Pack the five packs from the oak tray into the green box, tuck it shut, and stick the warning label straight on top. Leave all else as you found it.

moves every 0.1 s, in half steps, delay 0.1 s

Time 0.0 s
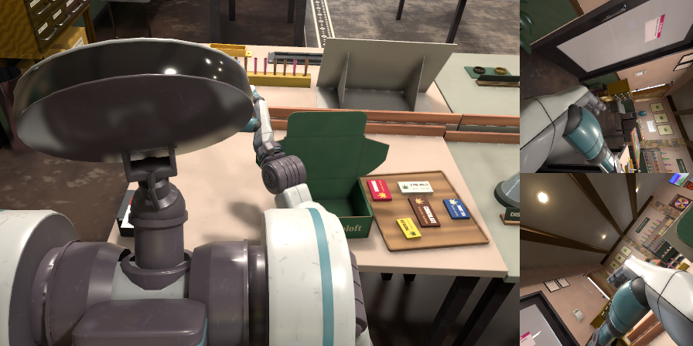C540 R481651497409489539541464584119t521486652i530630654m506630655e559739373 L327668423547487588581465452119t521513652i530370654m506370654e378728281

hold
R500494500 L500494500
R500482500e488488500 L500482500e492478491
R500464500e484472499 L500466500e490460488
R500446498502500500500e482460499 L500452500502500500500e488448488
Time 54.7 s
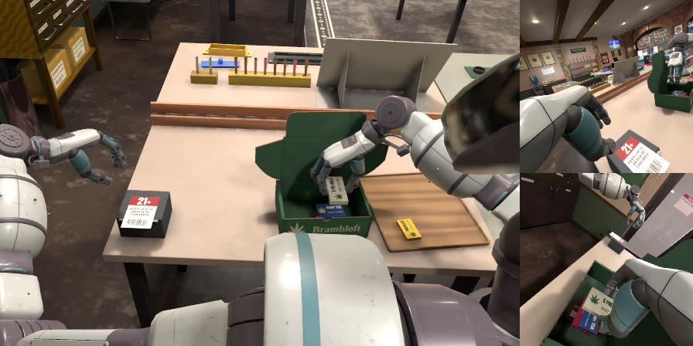C540 R556696470500600500400500494043t521525653i530588655m506589654e654663392 L414680461545588514459534416031t521468653i530416655m506416654e416665332

hold
hold
R500502502
hold
R500500500
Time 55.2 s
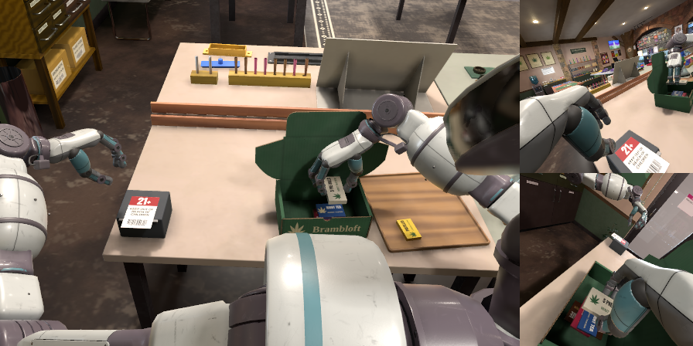C540 R556696470500600500400500493043t521525653i530588655m506589654e653663393 L415679461545588514459534416031t521468653i530416655m506416654e416665332

R500500498
R501508494502498500500
R501522492500496500500
R501544492
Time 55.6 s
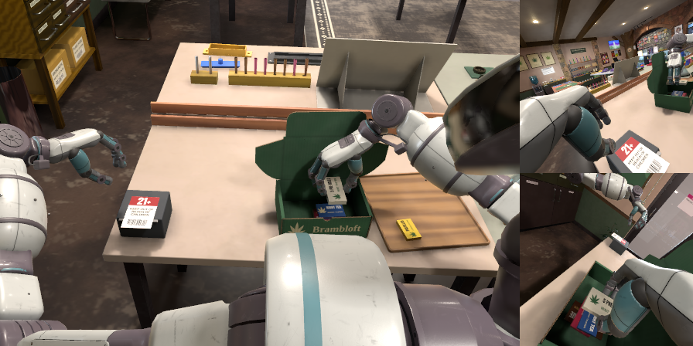C540 R556697469500600500400500492043t521525653i530588655m506589654e654664392 L415679461545588514459534416031t521468653i530416655m506416654e416665332

R499562496
R500568498
R500558500e498516490
R500538500502500500500
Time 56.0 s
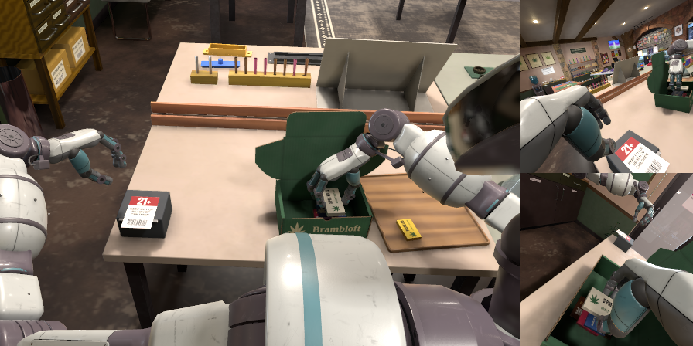C540 R556709469500600499400500492043t521525653i530588655m506589654e652668389 L415680461545588514459534416031t521468653i530416655m506416654e416665332

R502524500
hold
R500504500
hold
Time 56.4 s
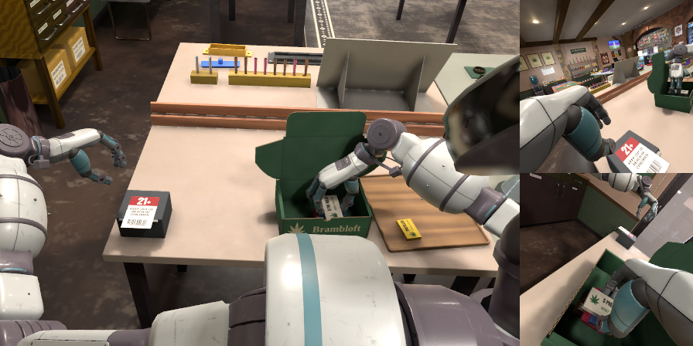C540 R556713469500600500400500491043t521525653i530588655m506589654e653669389 L415679461545588514459534416031t521468653i530416655m506416654e416665332

hold
R500502500t501506499i500496499m500498499
Rt500501500i500501500m500501500
R500500500t500499500
Ri500501500m500501500
R500498500t500499500i500501500m500501500
Ri500502500m500502500
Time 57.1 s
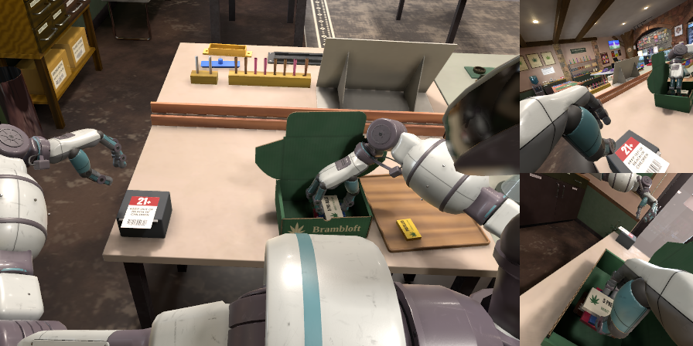C540 R556713469500600500400500492047t521522653i530590655m505590654e653669389 L415680461545588514459534416031t521468653i530416655m506416654e416665332

R500496500t500496500i500506500m500505500
R500492500i500506500m500505500
R500484500t500498500
R500472500t500501500i500501500
